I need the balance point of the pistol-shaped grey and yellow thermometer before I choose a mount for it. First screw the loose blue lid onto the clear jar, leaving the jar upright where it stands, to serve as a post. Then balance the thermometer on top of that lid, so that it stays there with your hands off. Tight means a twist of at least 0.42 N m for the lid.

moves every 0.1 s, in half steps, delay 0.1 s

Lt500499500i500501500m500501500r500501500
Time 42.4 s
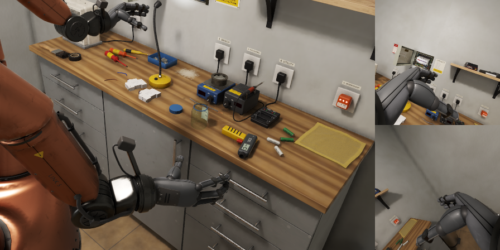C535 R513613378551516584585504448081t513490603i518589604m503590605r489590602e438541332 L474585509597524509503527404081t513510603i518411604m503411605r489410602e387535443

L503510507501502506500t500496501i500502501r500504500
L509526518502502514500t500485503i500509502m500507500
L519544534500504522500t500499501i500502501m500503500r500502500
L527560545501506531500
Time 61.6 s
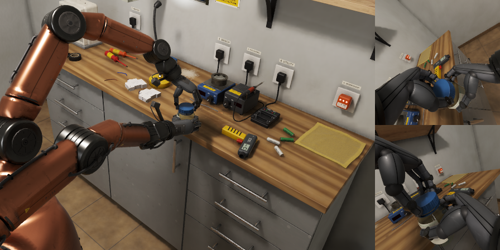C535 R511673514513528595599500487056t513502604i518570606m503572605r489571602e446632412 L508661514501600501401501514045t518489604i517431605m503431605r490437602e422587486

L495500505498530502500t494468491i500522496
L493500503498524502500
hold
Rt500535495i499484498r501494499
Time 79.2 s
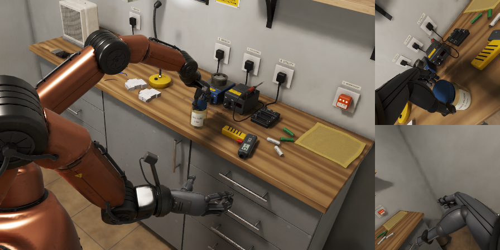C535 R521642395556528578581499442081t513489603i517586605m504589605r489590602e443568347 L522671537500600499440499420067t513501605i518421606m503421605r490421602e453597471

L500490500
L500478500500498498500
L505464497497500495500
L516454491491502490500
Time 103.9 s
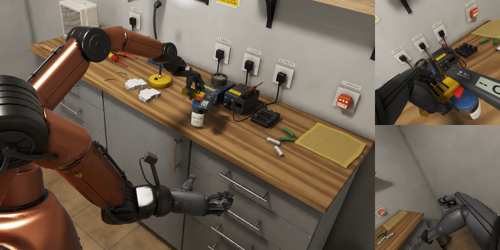C535 R521642395556528578581499442081t513489603i517586605m504589605r489590602e443568347 L519666547528594479439501421058t513497604i518427606m503427606r490430603e437599488

Lt500498500
Lm501500500
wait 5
L500496500
L498492502
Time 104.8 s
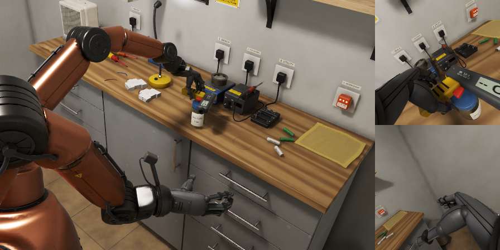C535 R521642395556528578581499442081t513489603i517586605m504589605r489590602e443568347 L519666547528594479439501421057t513495604i518426605m504426606r490426602e437599488

L495480505
L491464507500500498500
L483446505
L472434497
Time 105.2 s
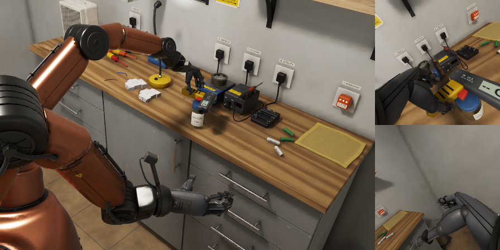C535 R521642395556528578581499442081t513489603i517586605m504589605r489590602e443568347 L517660548529593479439501421057t513495604i518426605m504426606r490426602e436597488

L462430487
L453432480
L446438473
L441444468
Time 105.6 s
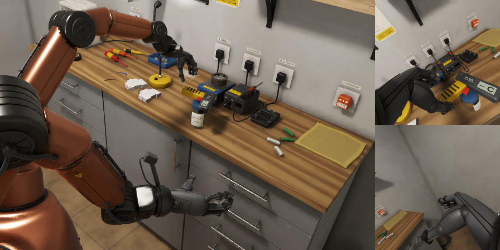C535 R521642395556528578581499442081t513489603i517586605m504589605r489590602e443568347 L509645544529593480439502421057t513495604i518426605m504426606r490426602e429587484

L443450466
L449458467
L458470471
L469478479
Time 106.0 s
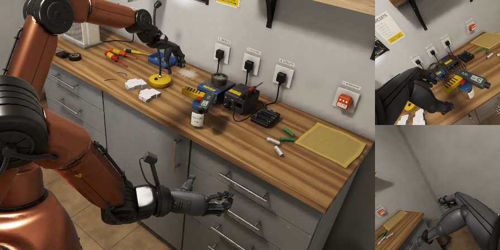C535 R521642395556528578581499442081t513489603i517586605m504589605r489590602e443568347 L497636537529594480439502421057t513495604i518426605m504426606r490426602e417576476

L482486487
L491494494
hold
hold
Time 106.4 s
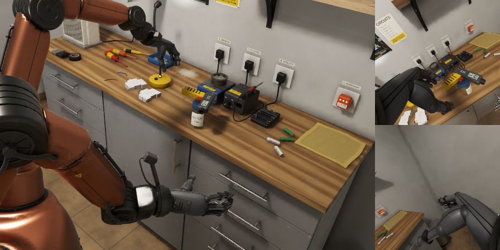C535 R521642395556528578581499442081t513489603i517586605m504589605r489590602e443568347 L493633534529594480439501421057t513495604i518426605m504426606r490426602e413572473

hold
hold
hold
hold
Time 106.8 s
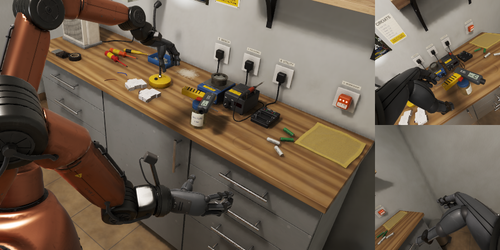C535 R521642395556528578581499442081t513489603i517586605m504589605r489590602e443568347 L493633534529594479439501421057t513495604i518426605m504426606r490426602e413572473

hold
hold
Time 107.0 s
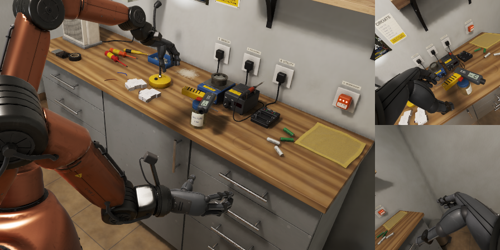C535 R521642395556528578581499442081t513489603i517586605m504589605r489590602e443568347 L493633534529594479439501421057t513495604i518426605m504426606r490426602e413572473

hold
hold
hold
hold
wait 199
done
